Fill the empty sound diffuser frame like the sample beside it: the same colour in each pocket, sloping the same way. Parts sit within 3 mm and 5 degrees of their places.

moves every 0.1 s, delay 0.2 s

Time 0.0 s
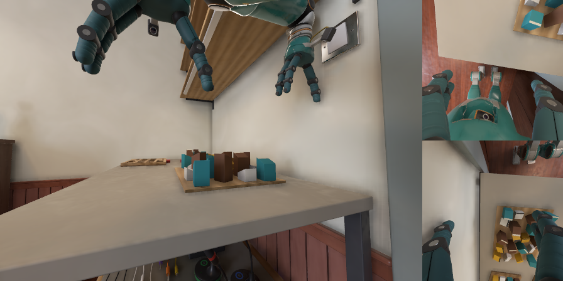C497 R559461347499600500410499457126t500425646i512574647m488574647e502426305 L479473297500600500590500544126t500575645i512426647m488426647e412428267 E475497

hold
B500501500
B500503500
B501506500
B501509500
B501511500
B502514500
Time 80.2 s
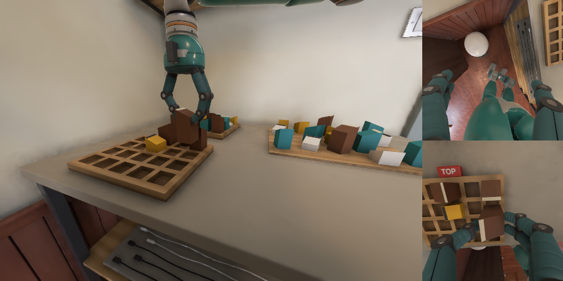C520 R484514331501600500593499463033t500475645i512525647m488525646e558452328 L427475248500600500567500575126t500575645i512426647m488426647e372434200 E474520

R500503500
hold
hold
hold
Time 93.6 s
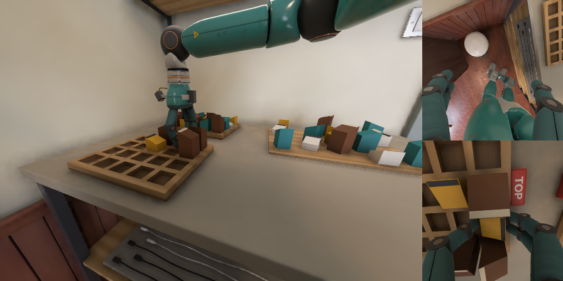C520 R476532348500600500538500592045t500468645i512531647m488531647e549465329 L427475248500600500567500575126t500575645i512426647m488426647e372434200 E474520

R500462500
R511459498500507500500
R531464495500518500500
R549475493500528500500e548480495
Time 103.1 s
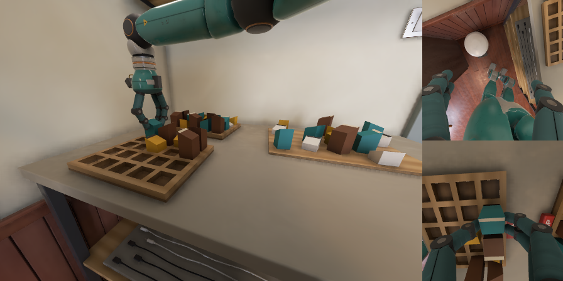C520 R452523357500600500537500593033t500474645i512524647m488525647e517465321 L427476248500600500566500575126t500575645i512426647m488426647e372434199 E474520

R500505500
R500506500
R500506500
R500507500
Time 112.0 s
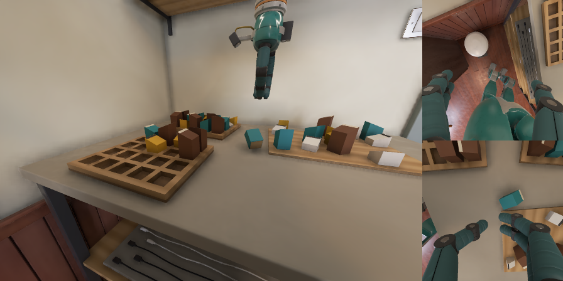C520 R524501339501600500538500593017t500484642i512518645m488519645e597450314 L427476248500600500567500575126t500575645i512426647m488426647e372434199 E474520

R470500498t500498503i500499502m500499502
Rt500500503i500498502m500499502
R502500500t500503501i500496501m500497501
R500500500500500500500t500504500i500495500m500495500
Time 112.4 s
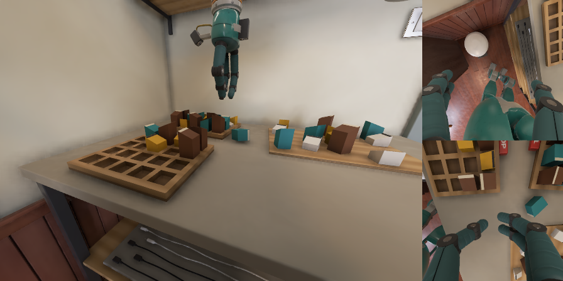C520 R505500338501600500538500592016t500484645i512516646m488517646e578452324 L427475248500600500567500575126t500575645i512426647m488426647e372434200 E474520

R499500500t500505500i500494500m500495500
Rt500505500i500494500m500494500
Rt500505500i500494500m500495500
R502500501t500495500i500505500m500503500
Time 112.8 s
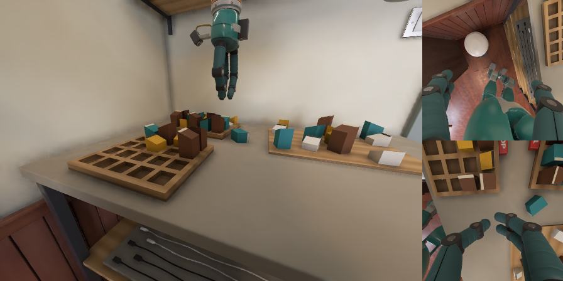C520 R505500338501600500538499592006t500488646i512510647m488512647e578452324 L427475248500600500567500575126t500575645i512426647m488426647e372434200 E474520

R505502505503504501500t500485500i500515500m500513500
R510503511507509503500t500477500i500523500m500522500
R516505515511514505500t500480500i500521500m500521500
R519506518513517507500
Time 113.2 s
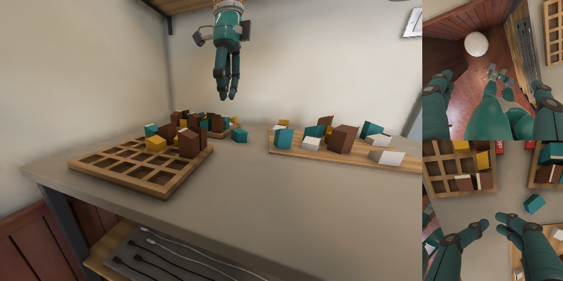C520 R507501339500600503542497591017t500482646i512516647m488516647e579452323 L427475248500600500567500575126t500575645i512426647m488426647e372434200 E474520

R521507521515521510500
R522507523517523512500
R523509523518524514500
R523512522517524516500
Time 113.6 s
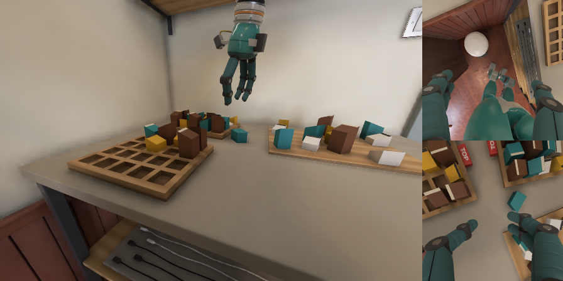C520 R514503348491597525566487574050t500466646i512533647m488534647e591452318 L427475248500600500566500575126t500575645i512426647m488426647e372434200 E474520

R523517522516523518500
R520523520515520519500
R513531512511514515500
R507535505507508509500
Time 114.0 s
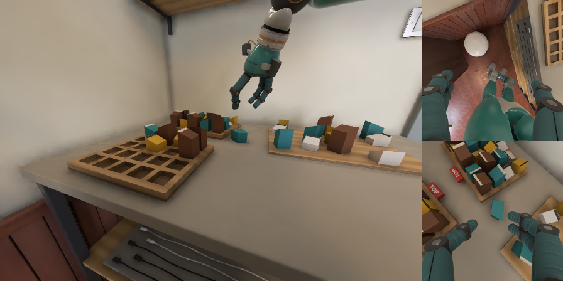C520 R524509359482584552589492544051t500465646i512533647m488534647e604452309 L427475248500600500567500575126t500575645i512426647m488426647e372434200 E474520

R502531502
R500523501501501501500
R500512501
hold
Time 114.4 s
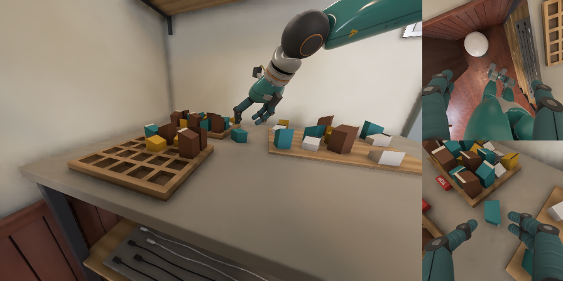C520 R526522361479577560594499534051t500465646i512533647m488534647e608456306 L427475248500600500566500575126t500575645i512426647m488426647e372434200 E474520

hold
hold
R498505504
R497511509e492506507
R494520515e488511511
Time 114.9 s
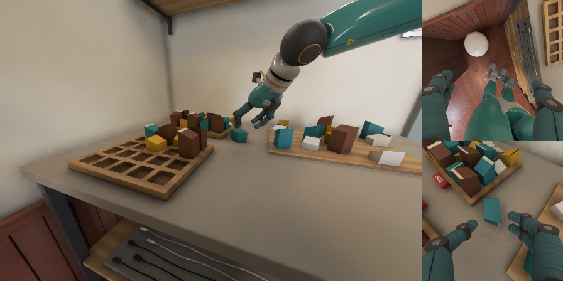C520 R526524361479577561594499534051t500465646i512533647m488534647e608457307 L427475248500600500567500575126t500575645i512426647m488426647e372434200 E474520

R492523520
R494521516
R497513510
R498506505
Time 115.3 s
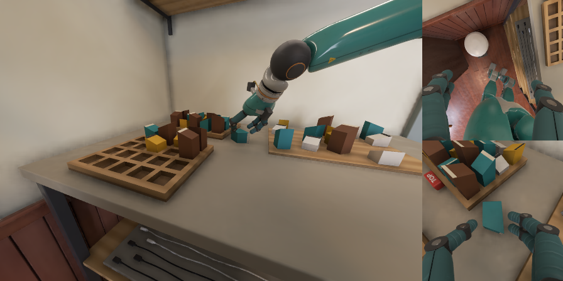C520 R524532367479577561594499534051t500465646i512533647m488534647e604462311 L427475248500600500567500575126t500575645i512426647m488426647e372434200 E474520

R499504503
hold
hold
hold
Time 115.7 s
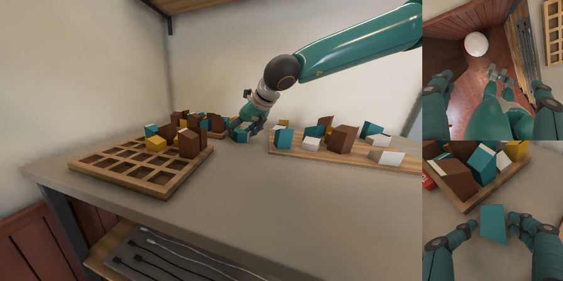C520 R523536370479577561594499534051t500465646i512533647m488534647e602465313 L427475248500600500567500575126t500575645i512426647m488426647e372434200 E474520

Rt500505500i500494500m500495500
hold
Rt500505500i500494500m500495500
Rt500506500i500494500m500494500
Rt500506500i500494500m500494500
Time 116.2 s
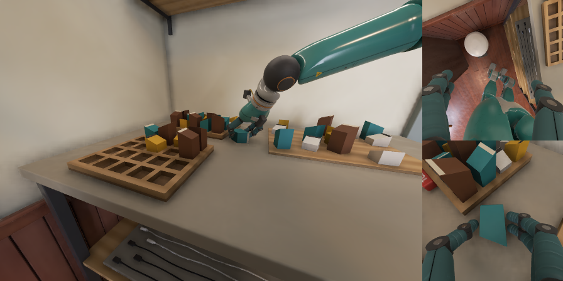C520 R523536370479577561594499534045t500469646i512530647m488531647e602465313 L427475248500600500567500575126t500575645i512426647m488426647e372434200 E474520

Rt500506500i500494500m500494500
Rt500500499i500499500m500494500
Rt500504499i500496499m500498499
Rt500508498i500493498m500496499
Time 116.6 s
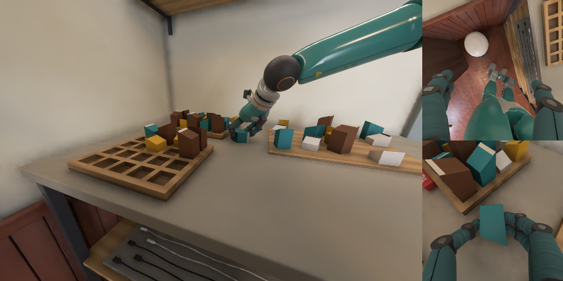C520 R523536370479577561594499534036t500472646i512525648m488525647e602465313 L427475248500600500567500575126t500575645i512426647m488426647e372434200 E474520

Rt500513497i500491497m500494498
Rm500493497
Ri500490497m500492497
R499494500m500492498
R499484500
R500471501
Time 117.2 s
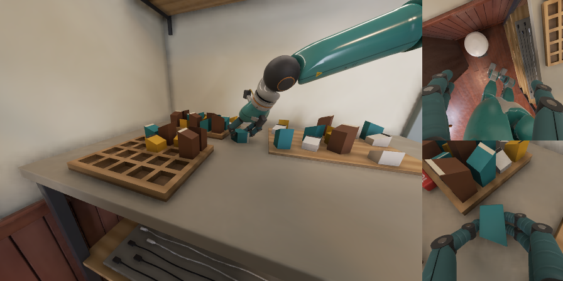C520 R523536370479577561594499534033t500474646i512524647m488525646e602465313 L427475248500600500567500575126t500575645i512426647m488426647e372434200 E474520

R500460500
R500449500
R500441500
R500448500501496494500
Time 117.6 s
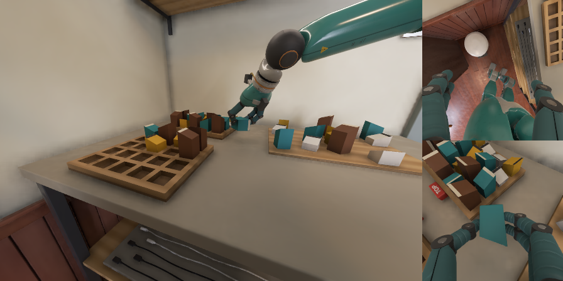C520 R523522370479577561594499534033t500474646i512524647m488525647e603460311 L427475248500600500567500575126t500575645i512426647m488426647e372434200 E474520

R501467501503489484500
R501484502504483476500
R502494502505479472500e487497509
R502497502504478470500e486497509 Le501497499
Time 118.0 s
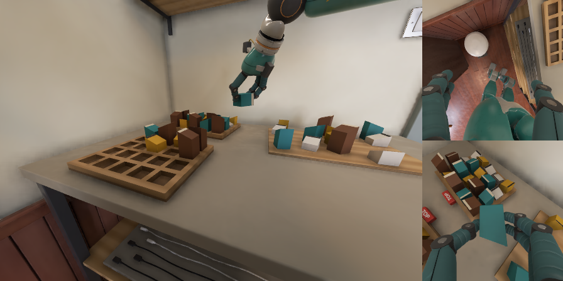C520 R523504371484578561589484543033t500474646i512524647m488525647e604453310 L427475248500600500566500575126t500575645i512426647m488426647e372434200 E474520

R502498502503477469500
R503501502502477469500
R503499502501478469500
R502500502499478469500
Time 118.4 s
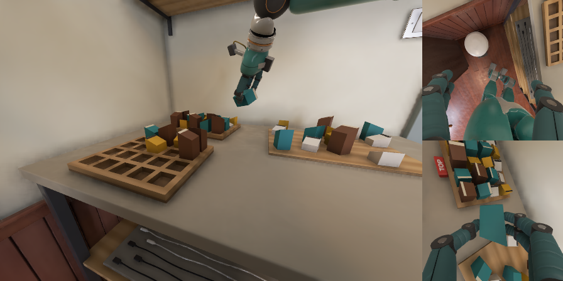C520 R524503371498578562555449566033t500474646i512524647m488525647e598453314 L427476248500600500567500575126t500575645i512426647m488426647e372434199 E474520

R502500502498478469500
R502501502497478469500
R502500502496478469500
R503500502495479469500
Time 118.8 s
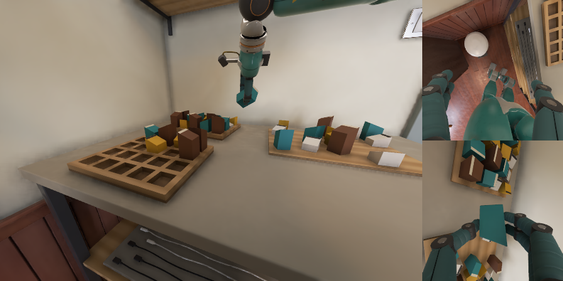C520 R526503372513576563504436577033t500474646i512524647m488525647e592453318 L427476248500600500567500575126t500575645i512426647m488426647e372434199 E474520

R503501502494479469500e483495507
R502502502492479468500
R503502502491480468500
R502502502490480469500
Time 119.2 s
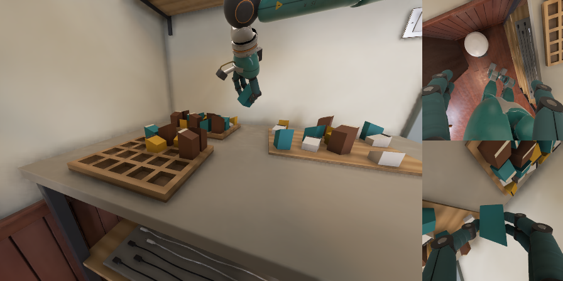C520 R528503373528572564453452574033t500474646i512524647m488525647e585451321 L427475248500600500567500575126t500575645i512426647m488426647e372434199 E474520

R502504501489481469500
R502517501491485476500
R501539501495492487500
R500553500498497495500
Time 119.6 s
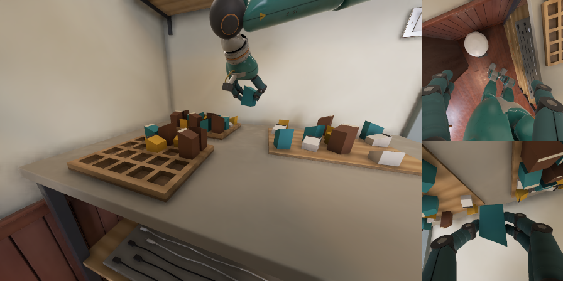C520 R529504374541565563420492560033t500474646i512524647m488525647e578450324 L427475248500600500566500575126t500575645i512426647m488426647e372434199 E474520

R500552500
R500541499
R500529499
R500517500
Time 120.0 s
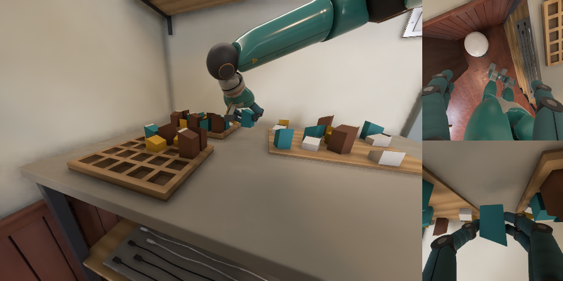C520 R529525374543564563417500556033t500474646i512524647m488525647e573459326 L427475248500600500567500575126t500575645i512426647m488426647e372434199 E474520

R500507500
hold
hold
hold
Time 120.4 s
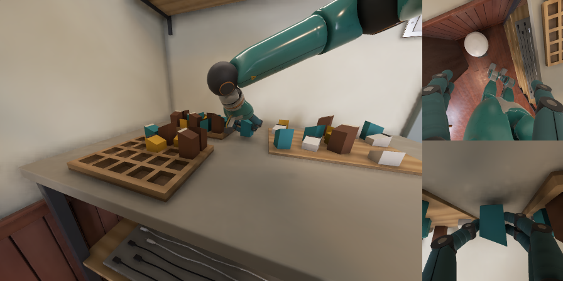C520 R529531374543564564417500556033t500474646i512524647m488525647e572463327 L427475248500600500567500575126t500575645i512426647m488426647e372434199 E474520

R500503500
R499507500
R499508499
R499507499
R500505500
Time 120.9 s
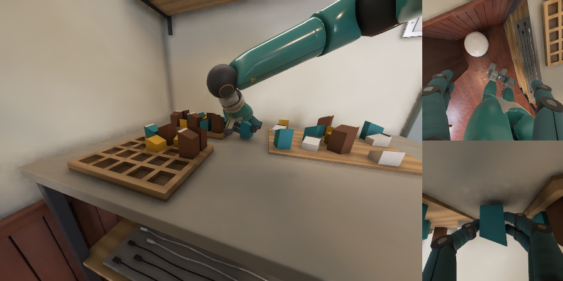C520 R529533374543564563417500556033t500474646i512524647m488525647e571464327 L427475248500600500566500575126t500575645i512426647m488426647e372434199 E474520

R500504500
hold
hold
hold
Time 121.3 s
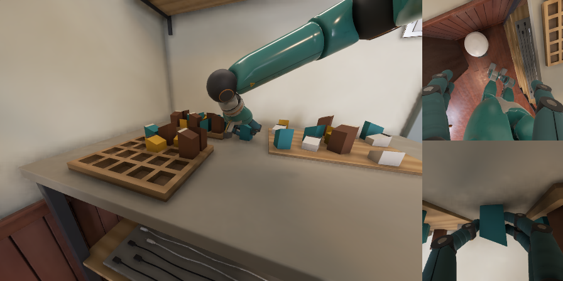C520 R529535374543564564417500556033t500474646i512524647m488525647e571465327 L427475248500600500566500575126t500575645i512426647m488426647e372434199 E474520

Rt500506498i500495499m500496499
Rt500501500i500499500m500499500
Rt500498500i500502500m500502500
Rt500497500i500503500m500503500
Rt500497500i500504500m500504500
Rt500493500i500508500m500508500
Rm500506500
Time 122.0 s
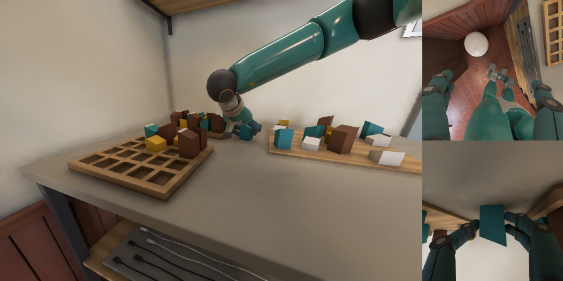C520 R529535374543564564417500556038t500471646i512527647m488527647e571465327 L427475248500600500567500575126t500575645i512426647m488426647e372434199 E474520

hold
Rm500502500
hold
hold
hold
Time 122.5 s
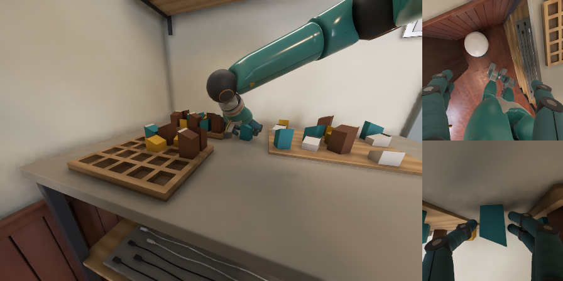C520 R529535374543564564417500556052t500465646i512534647m488534647e571465327 L427475248500600500567500575126t500575645i512426647m488426647e372434199 E474520

R498498498
R495493493
R491487488
R489483484
R488475482
R488460482e494479500
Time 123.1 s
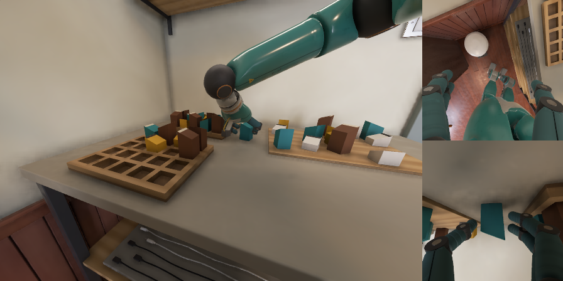C520 R527532371543564564417500556052t500465646i512534647m488534647e570464327 L427475248500600500567500575126t500575645i512426647m488426647e372434199 E474520

R491454487e496467498
R495458493e497461495
R498470498e498470495 Le500499500
R500487500e499485497
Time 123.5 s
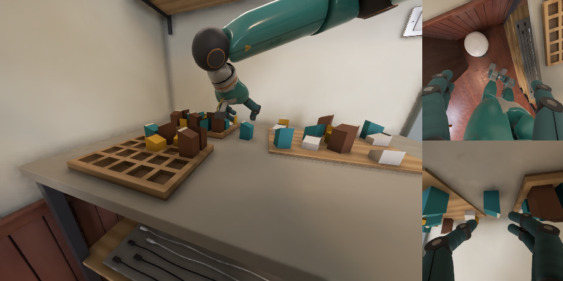C520 R522516364543564564417500556052t500465646i512534647m488534647e568455327 L427475248500600500566500575126t500575645i512426647m488426647e372434200 E474520

R501501500e500499500 Le500503502
hold
hold
hold
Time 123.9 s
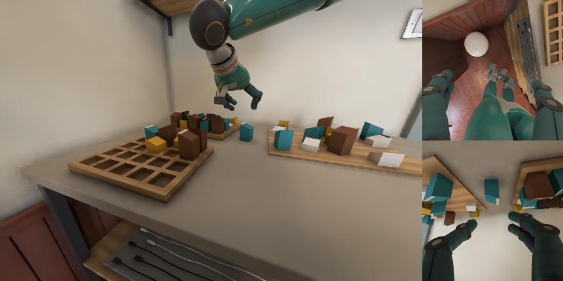C520 R522509363543564564417500556052t500465646i512534647m488534647e567448325 L427476248500600501567500575126t500575645i512426647m488426647e372434199 E474520

hold
hold
R500501500
hold
hold
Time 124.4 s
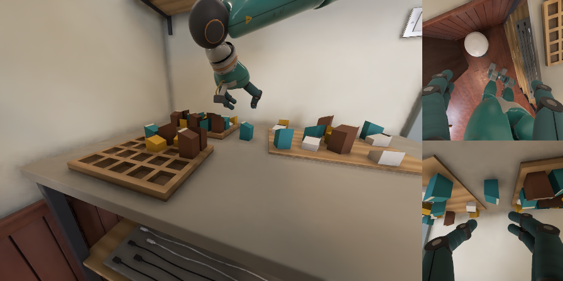C520 R522509363543564564417500556052t500465646i512534647m488534647e567447326 L427475248500600500567500575126t500575645i512426647m488426647e372434200 E474520

hold
R501501502500503505500t500503499i500498499m500498500
R503501505499507510500t500506499i500495499m500496500
R505501507499512515500t500502500i500498500m500498500
R505501508499515519500t500505499i500495499m500496499
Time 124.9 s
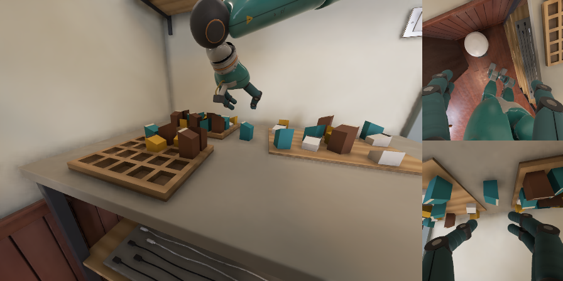C520 R522510364542566562419496559050t500466646i512533647m488533647e568448326 L427475248500600500567500575126t500575645i512426647m488426647e372434200 E474520

R506502509498519523500t500499500i500500501m500499500
R507502510497523525500i500501500m500501500
R507502510496525524500m500501500
R507502510495526523500i500501500m500501500
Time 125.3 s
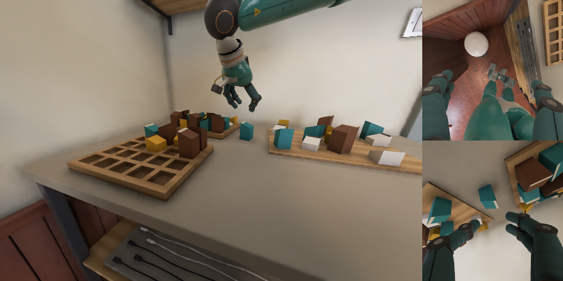C520 R524511367534579551440477577043t500470645i512530647m488530646e575448324 L427475248500600500567500575126t500575645i512426647m488426647e372434200 E474520

R506502510494527521500
R506503510493528520500
R506503510492528519500
R507504510492529517500
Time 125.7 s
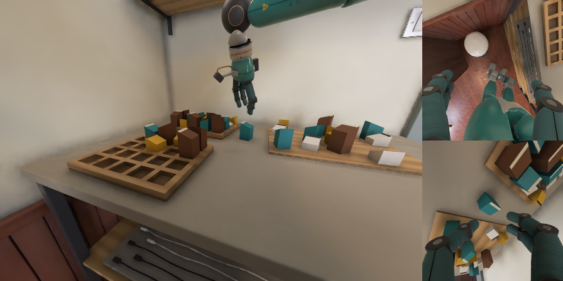C520 R526512371522592532484471594046t500468645i512531647m488531646e581450322 L427475248500600500566500575126t500575645i512426647m488426647e372434200 E474520

R507505509491530515500
R506507509490529514500
R505508507490526511500
R504509505491521508500e497505502
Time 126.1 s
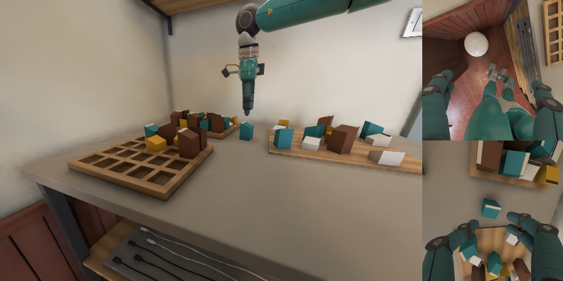C520 R529514375508599512532486594046t500468645i512531647m488531646e583452322 L427475248500600500566500575126t500575645i512426647m488426647e372434200 E474520

R502512503494513505500e497504502
R500514501
R500511500
hold
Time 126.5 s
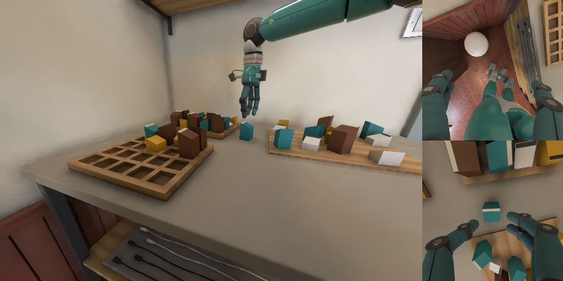C520 R530519376499600500556500583046t500468645i512531647m488531646e582455323 L427475248500600500567500575126t500575645i512426647m488426647e372434200 E474520

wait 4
R500499500
hold
hold
hold
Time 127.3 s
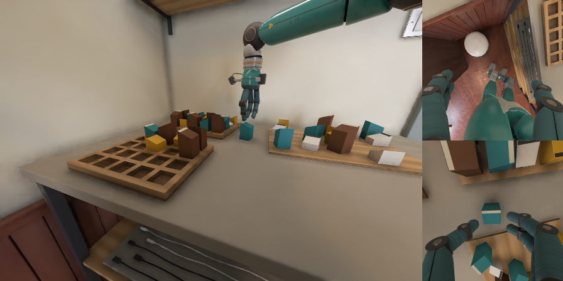C520 R530520376500600500556500583046t500468645i512531647m488531646e582456323 L427475248500600500567500575126t500575645i512426647m488426647e372434200 E474520

R499507499499501499500
R499515498499502499500
R499520498
R500518499
R500514500
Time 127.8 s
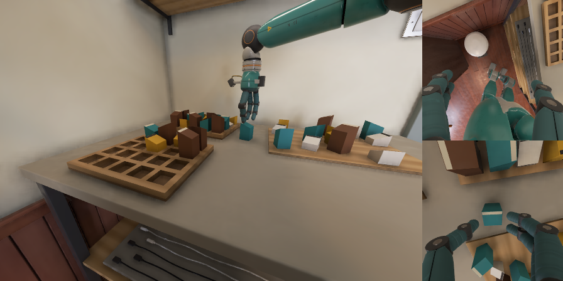C520 R530523376501600499557500582046t500468645i512531647m488531646e582457323 L427475248500600500567500575126t500575645i512426647m488426647e372434200 E474520

R500510500
R500505500
hold
R500500500
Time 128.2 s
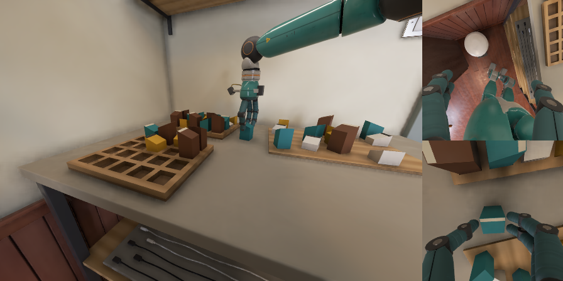C520 R530529376500600499557500582046t500468645i512531647m488531646e581459324 L427475248500600500567500575126t500575645i512426647m488426647e372434200 E474520

hold
Rt500504500i500496500m500496500
Ri500495500m500495500
Rt500504500i500495500
Rt500504500i500495500m500495500
Rt500504500i500495500m500495500
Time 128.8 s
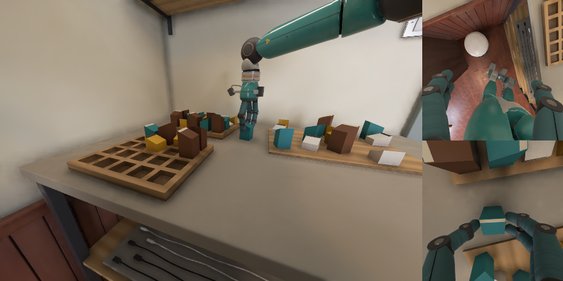C520 R530530376500600499557500582039t500471645i512528647m488528646e581459324 L427475248500600500567500575126t500575645i512426647m488426647e372434200 E474520

Rt500499500i500495500
Rt500502499i500498499m500499499
Rt500507498i500496499m500497499
Rt500512497i500495498m500495498
Ri500494498
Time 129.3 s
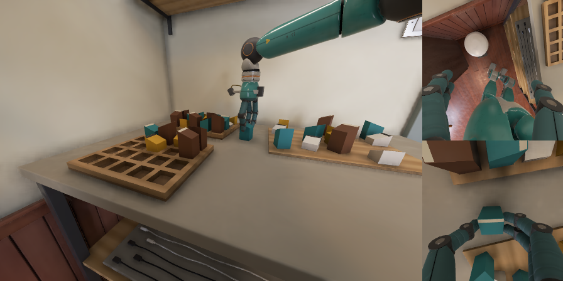C520 R530530376500600499557500582036t500472645i512524647m488525646e582459324 L427475248500600500567500575126t500575645i512426647m488426647e372434200 E474520

R500498500i500493498m500493499
R500490500i500492498
R499478500m500492498
R498466499500502500500
R496461497500506500500
